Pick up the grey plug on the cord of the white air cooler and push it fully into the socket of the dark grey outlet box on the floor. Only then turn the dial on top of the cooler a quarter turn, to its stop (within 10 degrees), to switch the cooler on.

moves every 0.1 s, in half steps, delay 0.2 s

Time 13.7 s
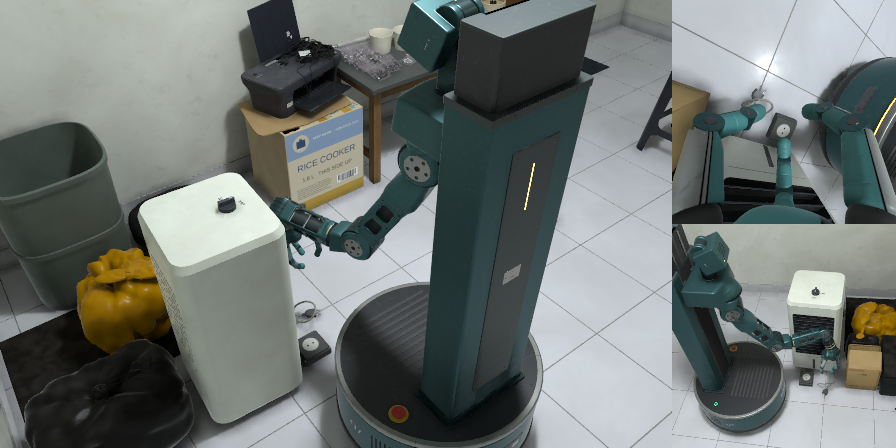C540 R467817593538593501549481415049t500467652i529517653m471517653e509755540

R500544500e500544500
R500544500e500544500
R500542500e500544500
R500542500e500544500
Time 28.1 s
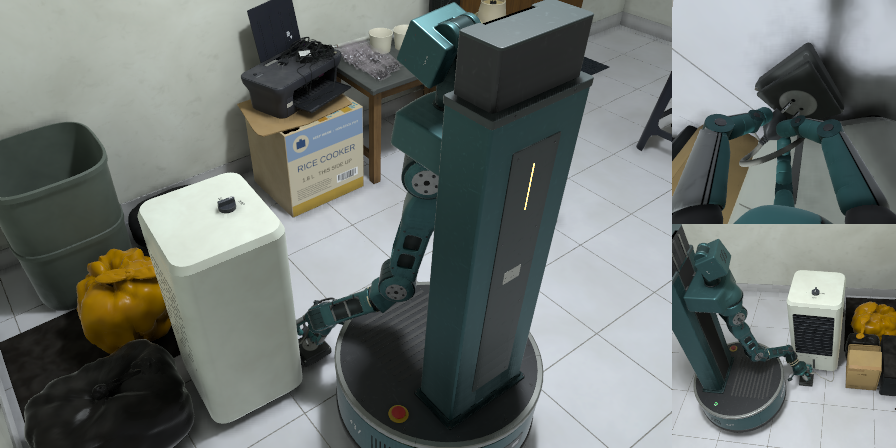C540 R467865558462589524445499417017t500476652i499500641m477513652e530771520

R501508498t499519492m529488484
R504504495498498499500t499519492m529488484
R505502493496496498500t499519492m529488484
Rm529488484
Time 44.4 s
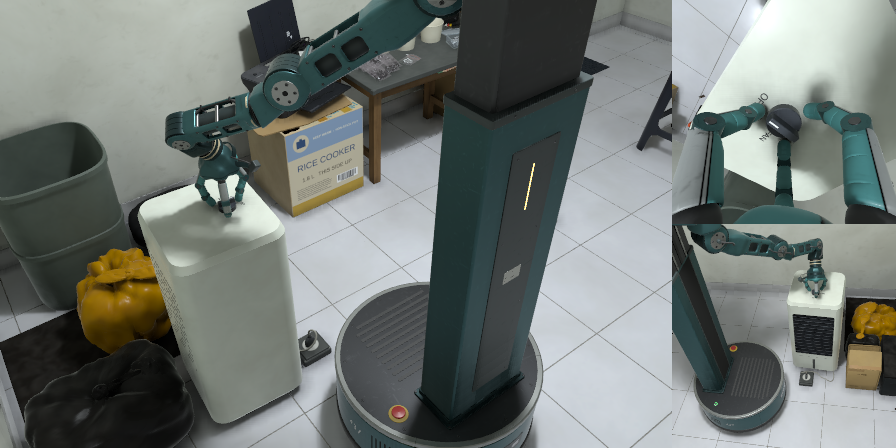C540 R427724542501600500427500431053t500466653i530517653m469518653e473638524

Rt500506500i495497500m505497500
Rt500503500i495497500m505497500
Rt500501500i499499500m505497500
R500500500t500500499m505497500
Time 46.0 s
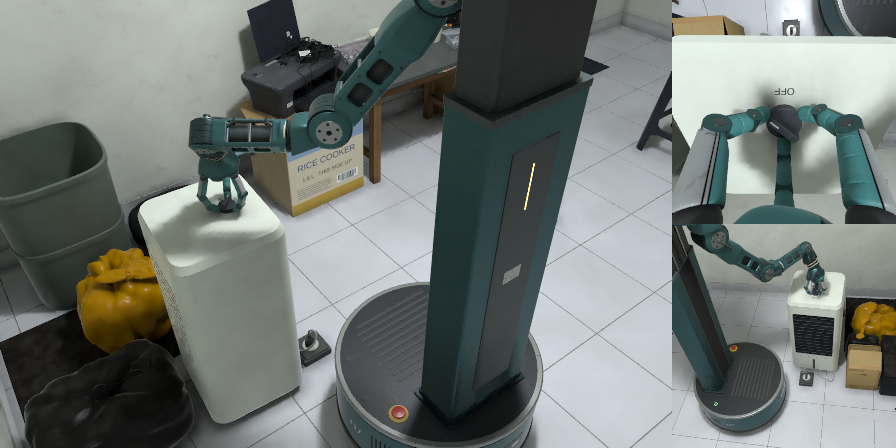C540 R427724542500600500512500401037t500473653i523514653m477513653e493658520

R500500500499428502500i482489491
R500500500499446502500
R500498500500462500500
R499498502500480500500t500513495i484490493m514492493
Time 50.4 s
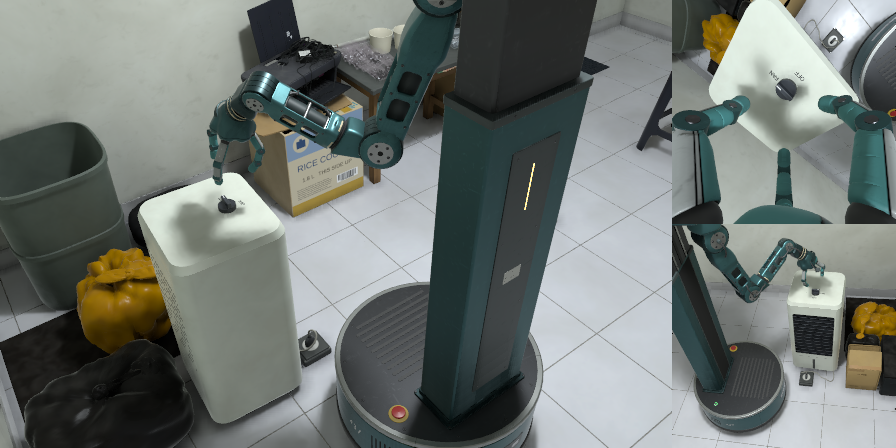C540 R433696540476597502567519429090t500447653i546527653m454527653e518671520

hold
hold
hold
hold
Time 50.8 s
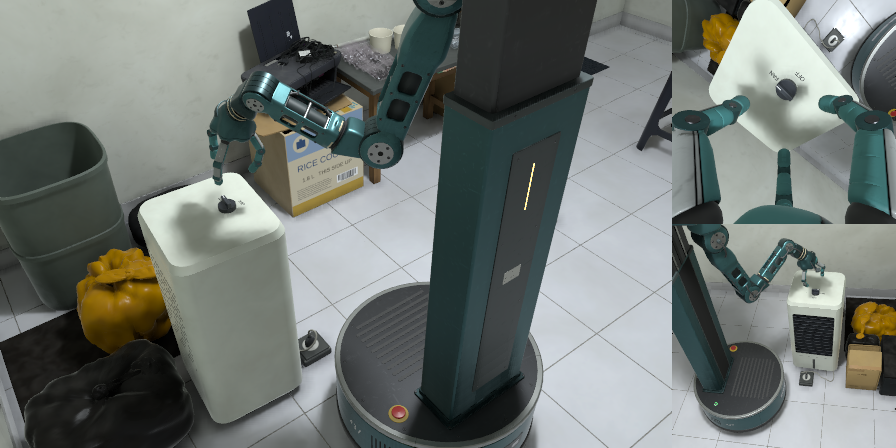C540 R433696540476597502567518428091t500447653i547527653m453527653e518671520

hold
hold
hold
hold
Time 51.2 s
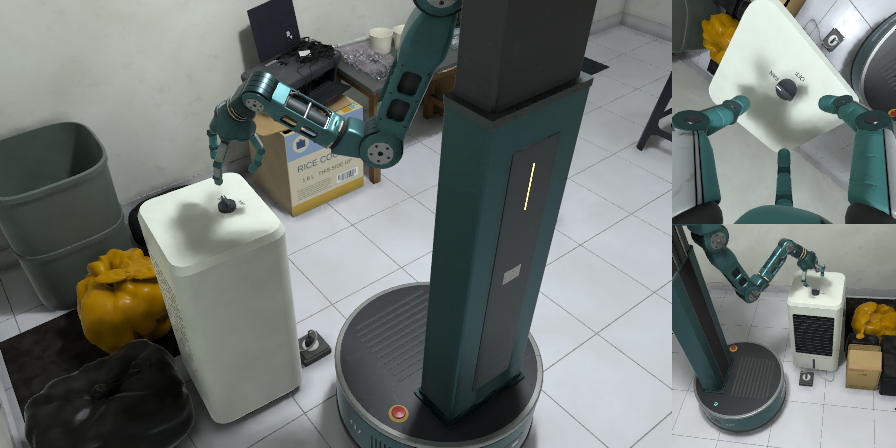C540 R433696540476597502567518428091t500447653i547527653m453527653e518671520

hold
hold
hold
hold
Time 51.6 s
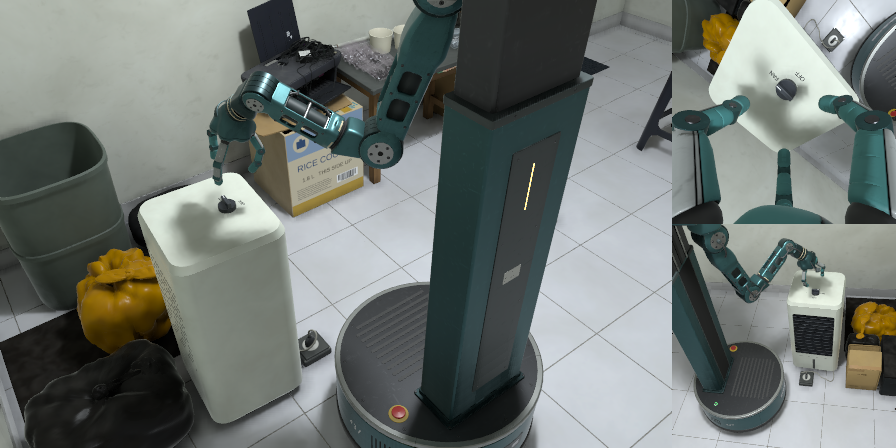C540 R433696540476597502567518428091t500447653i547527653m453527653e518671520

hold
hold
hold
hold
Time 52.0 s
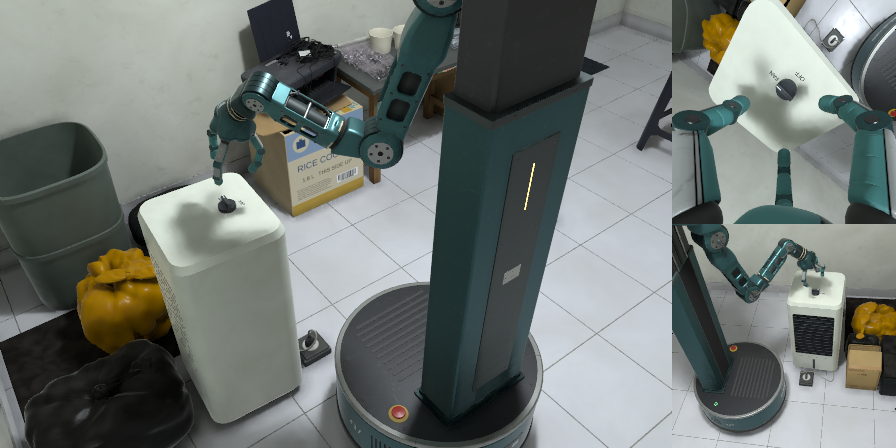C540 R433696540476597502567518428091t500447653i547527653m453527653e518671520

hold
hold
hold
hold
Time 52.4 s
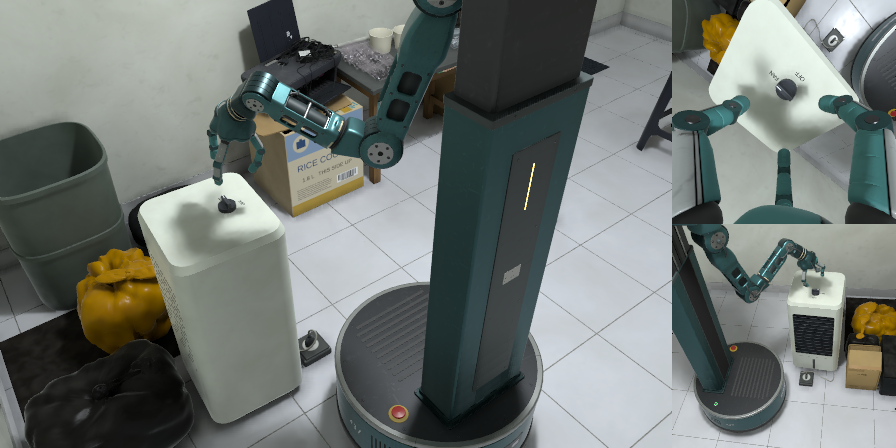C540 R433696540476597502567518428091t500447653i547527653m453527653e518671520

hold
hold
hold
hold
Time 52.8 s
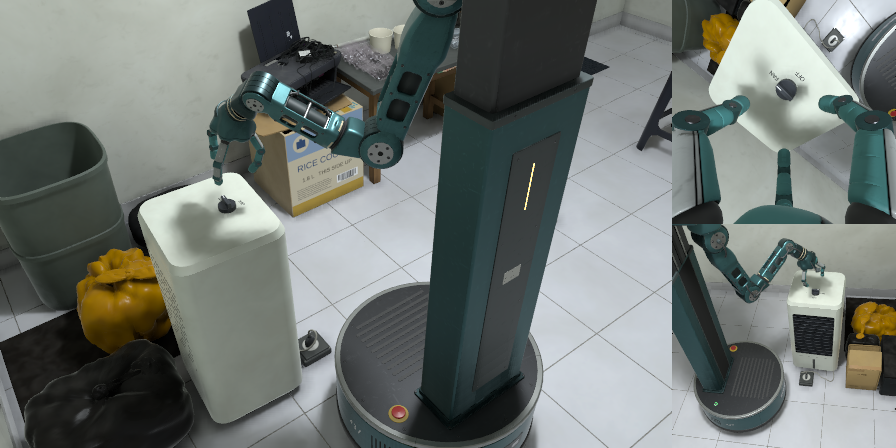C540 R433696540476597502567518428091t500447653i547527653m453527653e518671520

hold
hold
hold
hold
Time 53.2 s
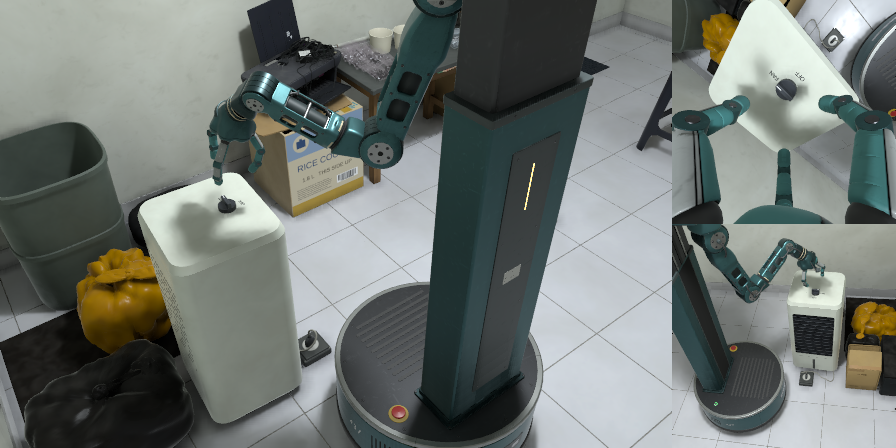C540 R433696540476597502567518428091t500447653i547527653m453527653e518671520

hold
hold
hold
hold
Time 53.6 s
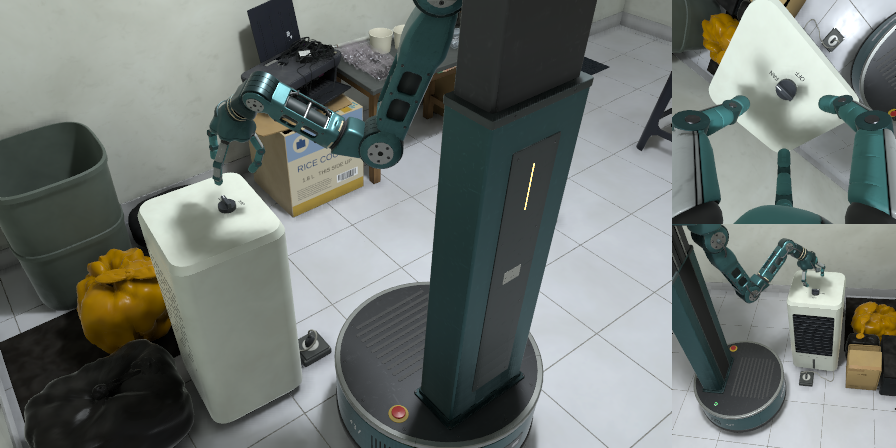C540 R433696540476597502567518428091t500447653i547527653m453527653e518671520

hold
hold
hold
hold
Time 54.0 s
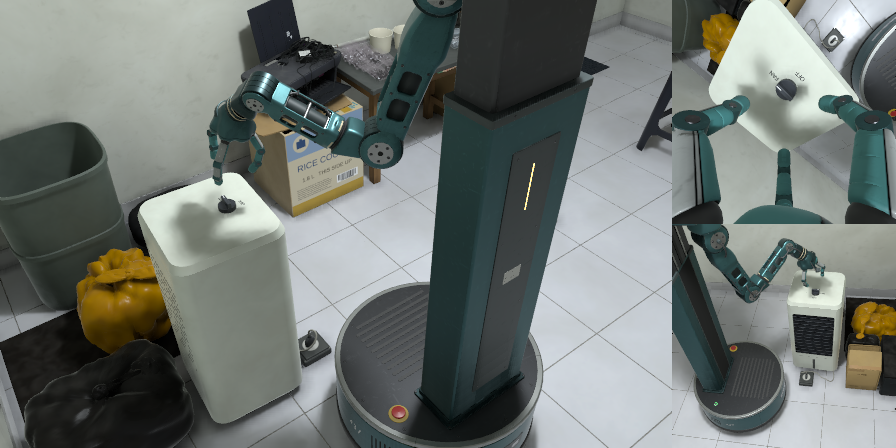C540 R433696540476597502567518428091t500447653i547527653m453527653e518671520

hold
hold
hold
hold
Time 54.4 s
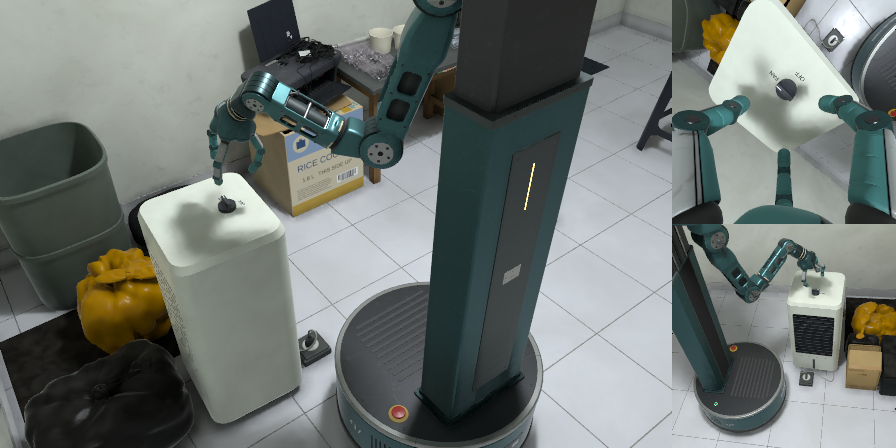C540 R433696540476597502567518428091t500447653i547527653m453527653e518671520

hold
hold
hold
hold
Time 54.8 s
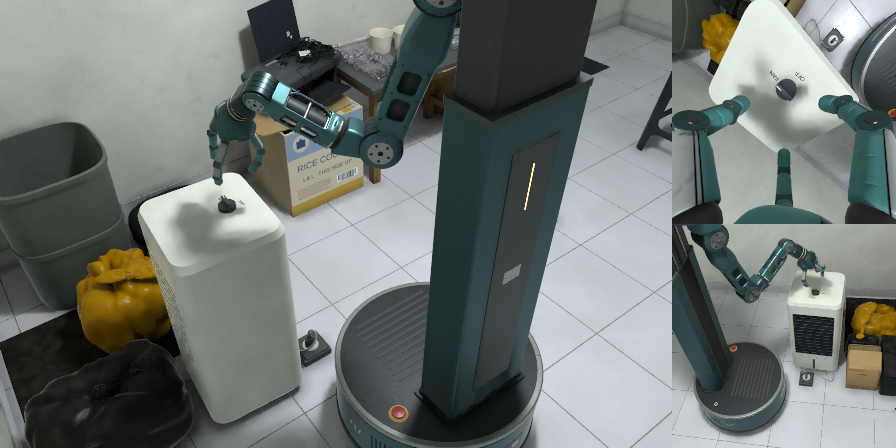C540 R433696540476597502567518428091t500447653i547527653m453527653e518671520

done
